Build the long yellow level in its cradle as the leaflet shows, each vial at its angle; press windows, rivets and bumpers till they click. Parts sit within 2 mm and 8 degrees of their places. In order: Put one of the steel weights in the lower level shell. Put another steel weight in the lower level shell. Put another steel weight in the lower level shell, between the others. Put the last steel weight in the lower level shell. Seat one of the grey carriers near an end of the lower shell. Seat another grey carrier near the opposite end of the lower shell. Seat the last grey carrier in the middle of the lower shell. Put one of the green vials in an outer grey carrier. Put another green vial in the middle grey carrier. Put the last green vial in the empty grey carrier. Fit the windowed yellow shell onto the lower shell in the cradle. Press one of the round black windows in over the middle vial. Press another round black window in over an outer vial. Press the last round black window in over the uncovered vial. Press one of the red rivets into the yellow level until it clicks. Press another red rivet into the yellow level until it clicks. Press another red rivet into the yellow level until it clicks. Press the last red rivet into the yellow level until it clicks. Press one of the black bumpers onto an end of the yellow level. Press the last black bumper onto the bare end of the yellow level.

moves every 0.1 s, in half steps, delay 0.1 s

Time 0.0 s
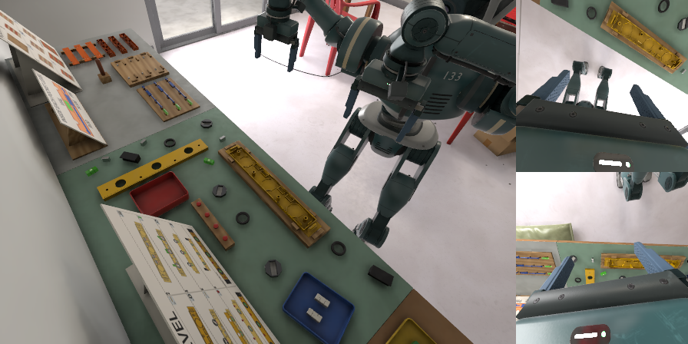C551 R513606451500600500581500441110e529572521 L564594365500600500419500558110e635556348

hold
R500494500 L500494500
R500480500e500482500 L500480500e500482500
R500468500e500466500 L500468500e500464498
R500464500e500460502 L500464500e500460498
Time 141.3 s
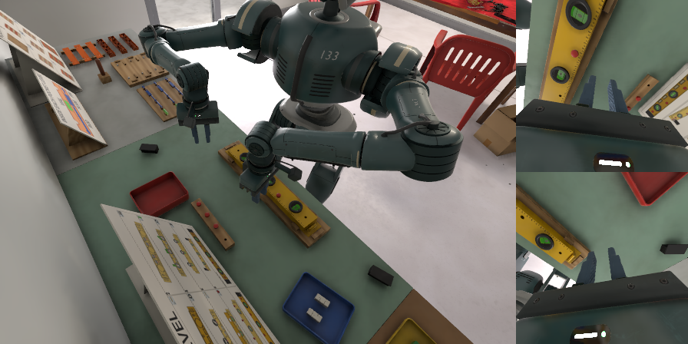C551 R459647405500600500401500485023e421603468 L499653353502600501441502419023e565577332

L403522449
L412522453
L438522465
L461522478
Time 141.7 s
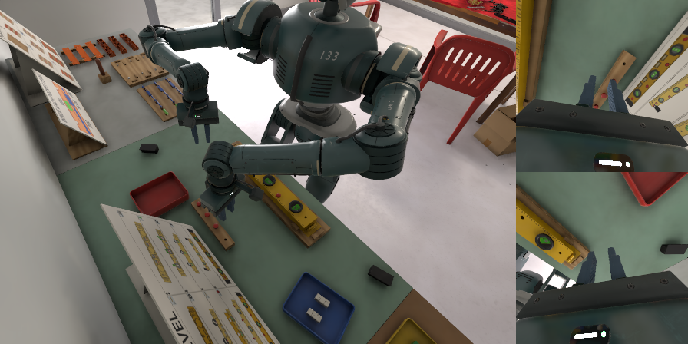C551 R459647405500600500401500485023e421603468 L479657342502600500441501419023e550584338

L482514491
hold
L500500500500500502500
hold
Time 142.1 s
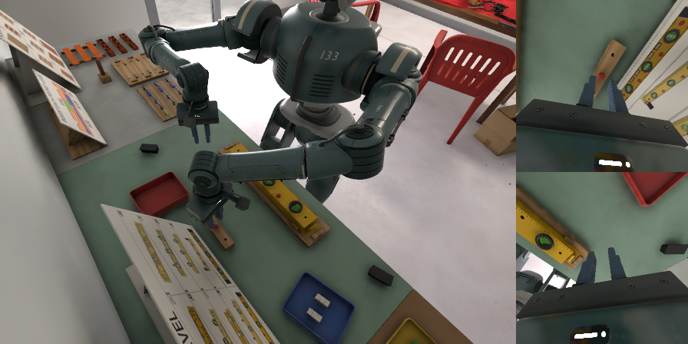C551 R459647405500600500401500485023e421603468 L476660340501600500441501419023e548586339

hold
hold
hold
L500510500500500502500
L498518500
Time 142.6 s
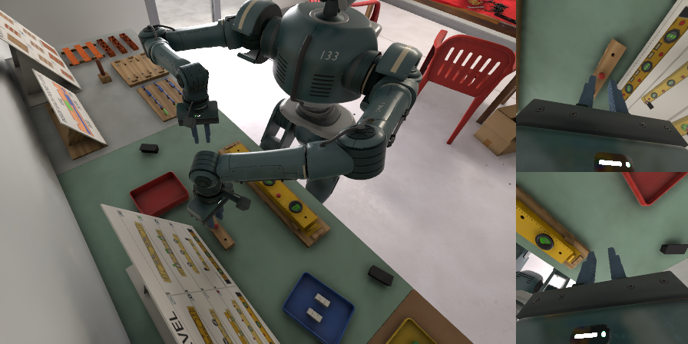C551 R459647405500600500401500485023e421603468 L476660340500600500441500419023e548586339

L498524498
L500526498
L500524500
L500516502
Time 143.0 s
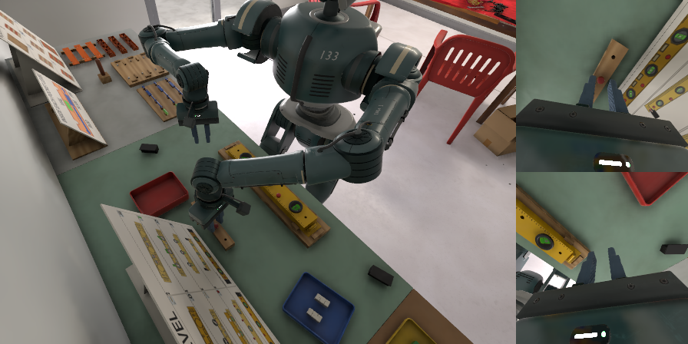C551 R459647405500600500401500485023e421603468 L476666340500600500441500419023e547589339

L500508500
L500502500
hold
L500500500500500500483
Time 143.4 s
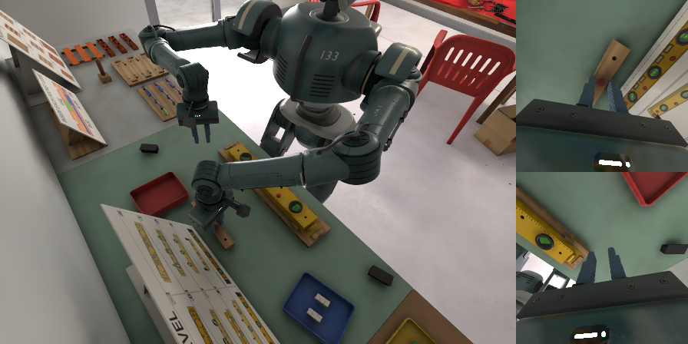C551 R459647405500600500401500485023e421603468 L476667340500600500441500419023e547590339

hold
hold
hold
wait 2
L500490500
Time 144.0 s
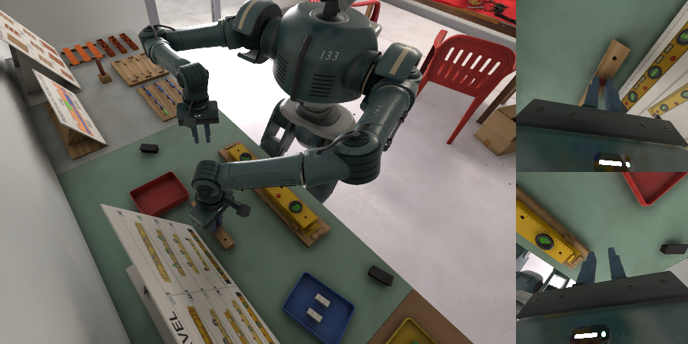C551 R459647405500600500401500485023e421603468 L476667340500600500441500419012e547590339

L500480500
L500466500
L506458500
L530456504
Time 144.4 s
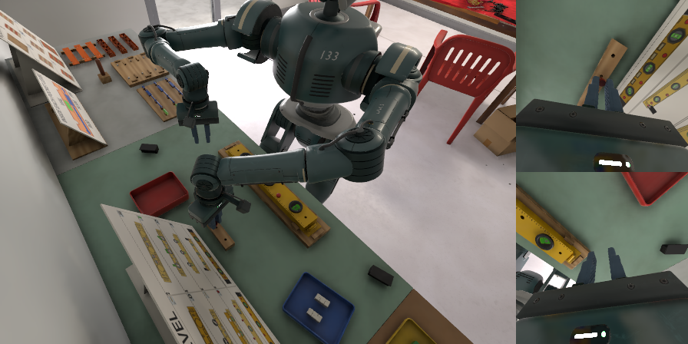C551 R459647405500600500401500485023e421603468 L476660340500600500441500419012e549586338

L560454505
L590468509
L612484512e598466467
L620494512500500498500
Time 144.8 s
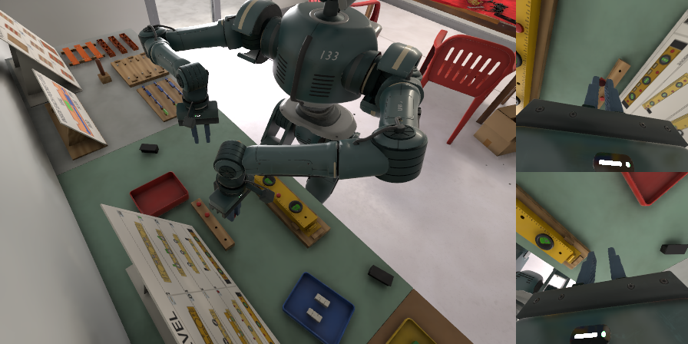C551 R459647405500600500401500485023e421603468 L494653342499600499441499419012e566578332

L620498512
L620502512
L620504510
L614506510
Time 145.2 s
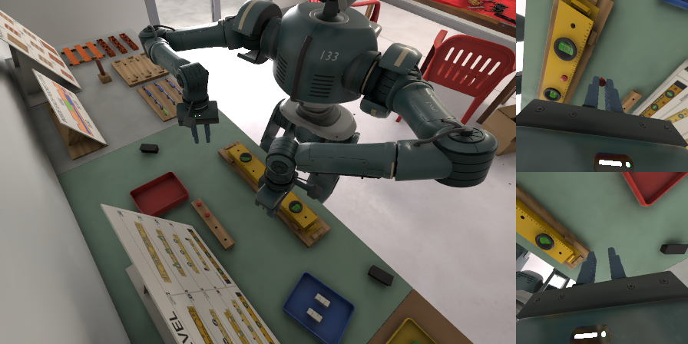C551 R459647405500600500401500485023e421603468 L521653345499600499441499419012e591576328

L600510511
L574516508
L546518504e542504506
L522512503
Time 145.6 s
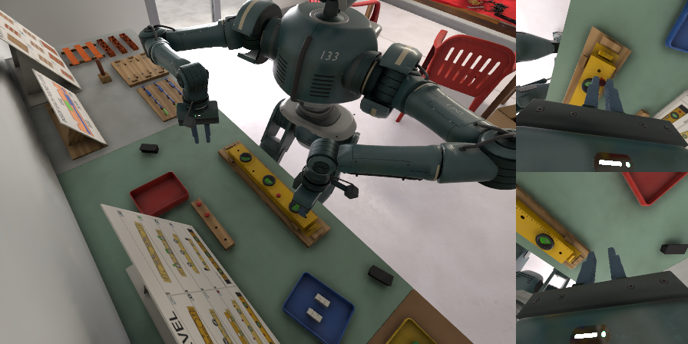C551 R459647405500600500401500485023e421603468 L537656347499600500441499419012e607578330

L506504500
hold
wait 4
L500506500
L500512502
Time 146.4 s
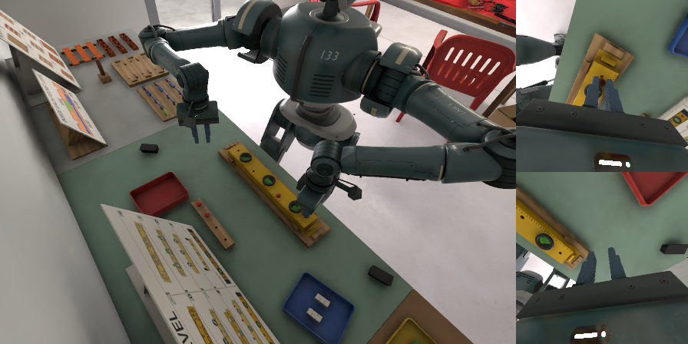C551 R459647405500600500401500485023e421603468 L538656347500600500441500419012e607578330

L498516500
L498518500
L500516500
L500514500
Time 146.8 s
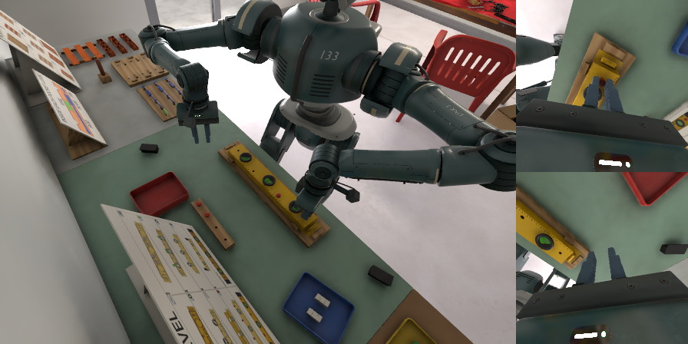C551 R459647405500600500401500485023e421603468 L538660347500600500441500419012e606580329

L500512500
L500510500
L500510500
L500512500502500500500
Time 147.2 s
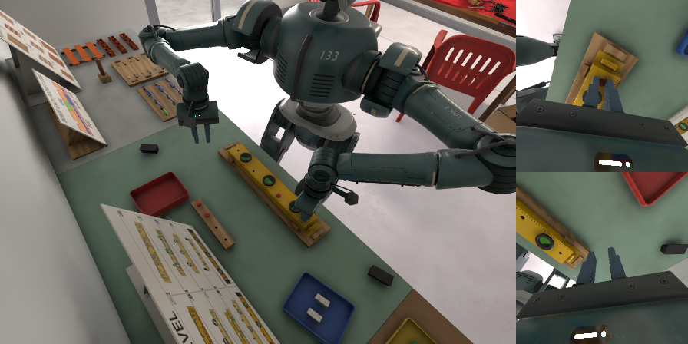C551 R459647405500600500401500485023e421603468 L538662347500600499441499419012e606580329

L500516500
L500518500
hold
hold
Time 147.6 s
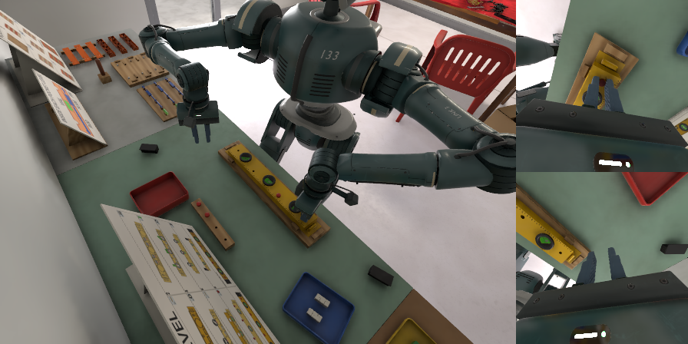C551 R459647405500600500401500485023e421603468 L538662347500600500441500419012e606581329

L500510500
L500504500
L500502500
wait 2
L500502500500500500510
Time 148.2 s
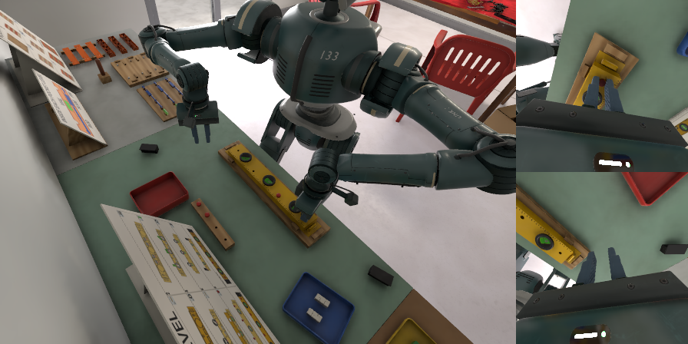C551 R459647405500600500401500485023e421603468 L538662347500600500441500419012e606581329

L500502500500500500506
hold
hold
hold
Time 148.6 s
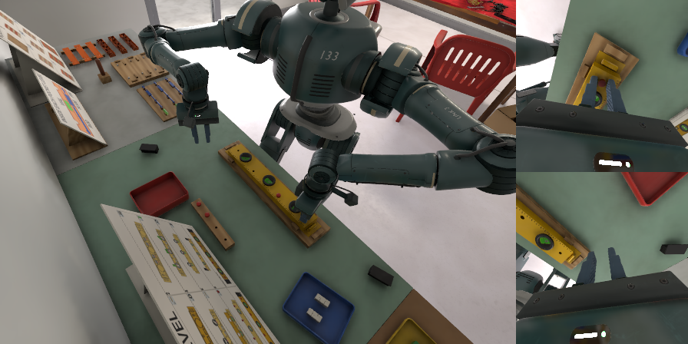C551 R459647405500600500401500485023e421603468 L538662347500600500441500419018e606581329

hold
R503502482 L500490500
R506506460 L500478500
R509510434 L500468498
R511514412 L502462498500496500500
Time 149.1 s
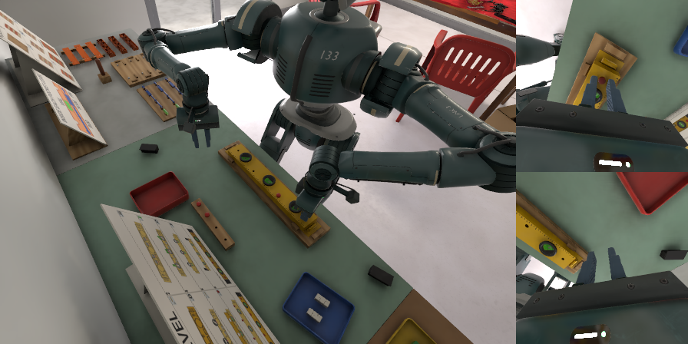C551 R460649396500600500401500485023e422604460 L538658347500600500441500419018e607579330

R513516399498502500500 L517464487500480500500
R516516389 L533470474500462500540e545488516
R516518385 L548484460500448500540
R516520389 L557496453500442500540
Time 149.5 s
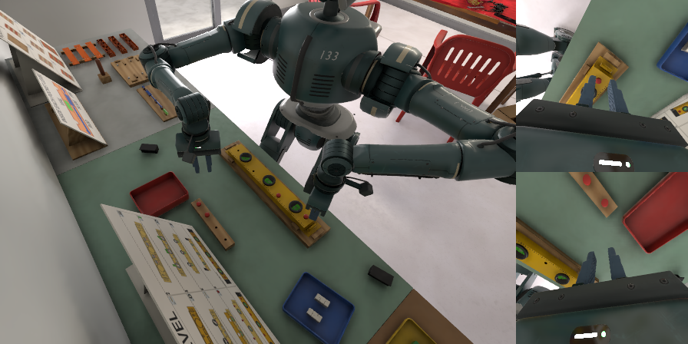C551 R463653373500600500401500486023e429606439 L545651342499600500464500407033e617578333

R514522395 L561502449500438498500
R513522405 L563504449500438498500
R510522432 L561508451500440500500
R504522460 L559510451500438500500
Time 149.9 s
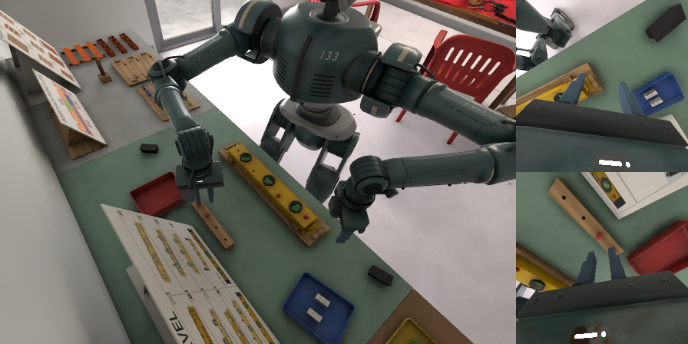C551 R466657353500600500401500486023e440607423 L558653331499600500511500401064e631583340

R501514482 L561510453500438500500
L561510451500438498500
L561512451500440498500
L559514451498440500500
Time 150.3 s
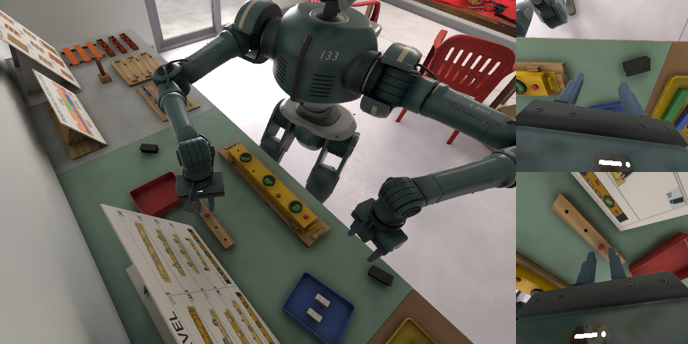C551 R466659351500600500401500486023e441607422 L572655320500600501555501417064e641588346

L556514455498442500500
L550516461500448500500
L534518472500464500500
L521518481500478498500
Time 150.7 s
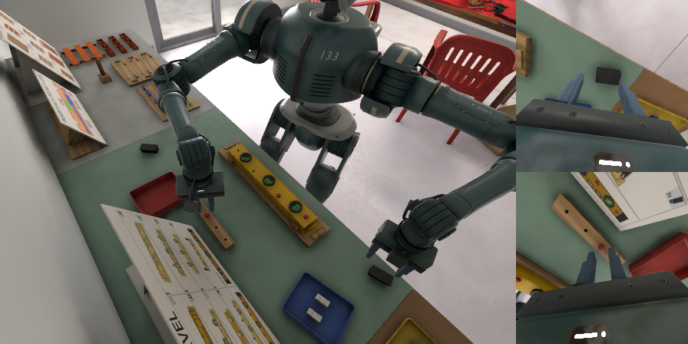C551 R466659351500600499401500486023e441607422 L583659312499600500583501444064e646591351

L511510491
hold
L500500500
hold
hold
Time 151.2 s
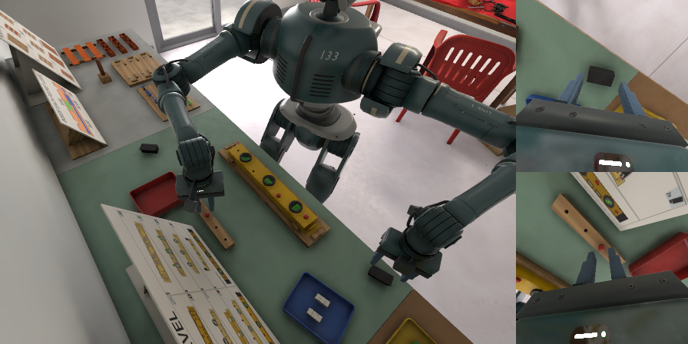C551 R466659351500600499401500486023e441607422 L584660311500600500584500447064e646591351

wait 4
R500512500
R500522500502500500500
R500528500
R500528498
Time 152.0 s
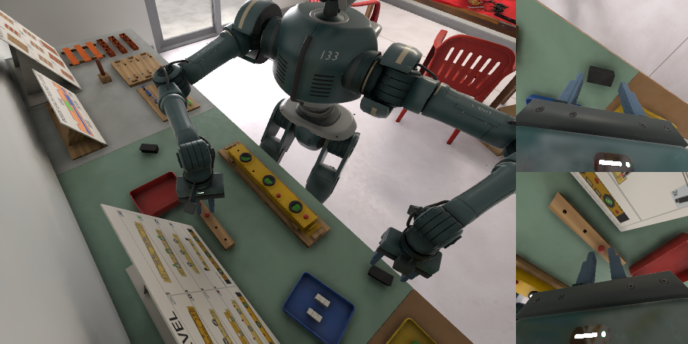C551 R466662351500600500401500486023e442609421 L584660311500600500584500446064e646591351

R500522500
R500514500
R500508500
hold
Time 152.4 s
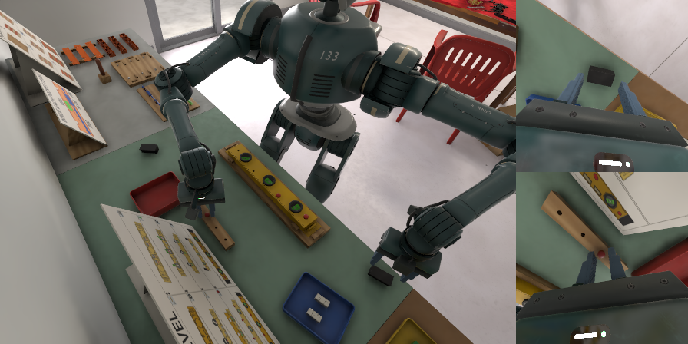C551 R466667351500600500401500486023e442611421 L584660311500600500584500446064e646591351

hold
R500500500500500500483
hold
hold
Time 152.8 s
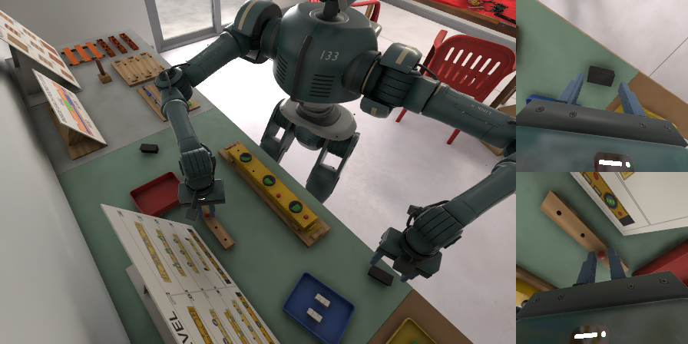C551 R466667351500600500401500486014e442611421 L584660311500600500584500446064e646591351

hold
hold
hold
R498490500
R498480500
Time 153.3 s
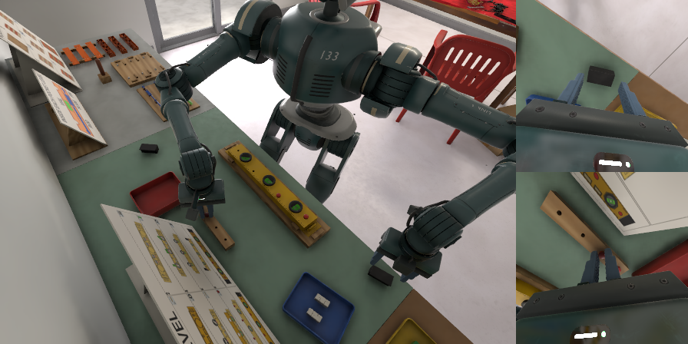C551 R466666351500600500401500486012e442610421 L584660311500600500584500446064e646591351

R498466500
R502458504
R519452523
R538450544
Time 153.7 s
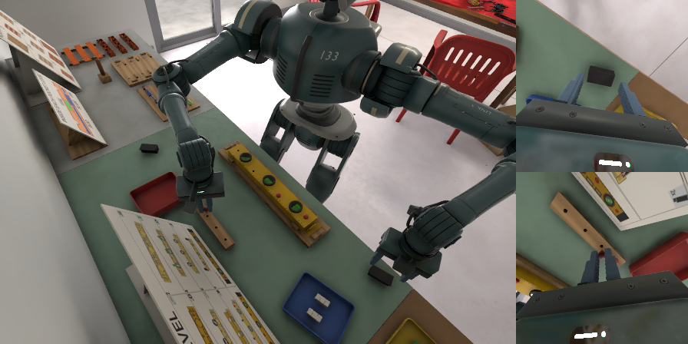C551 R467657353500600500401500486012e441607422 L584660311500600500584500446064e646591351

R558462569500498500500
R574480586
R579494592
R579502592502500498500
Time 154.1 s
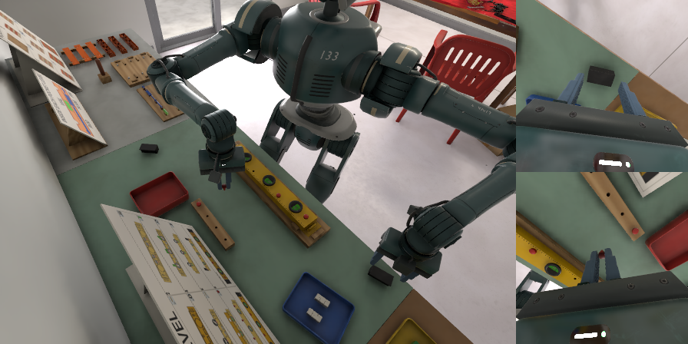C551 R482652370499600499401499485012e436607428 L584660311500600500584500446064e646591351

R576508586
R568512580
R549518559502500498500
R530522534
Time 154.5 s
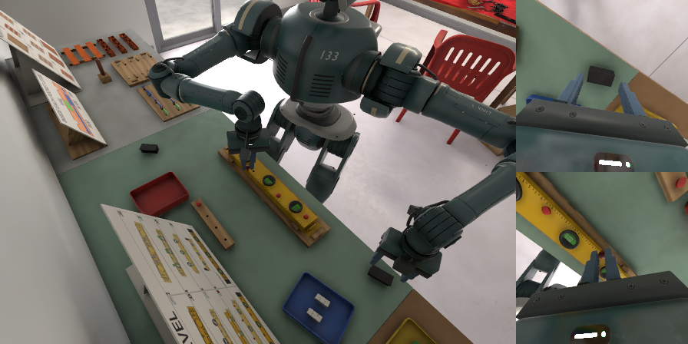C551 R497654386500600500401500485012e436611429 L584660311500600500584500446064e646591351

R513514513
R504506504
hold
hold
hold
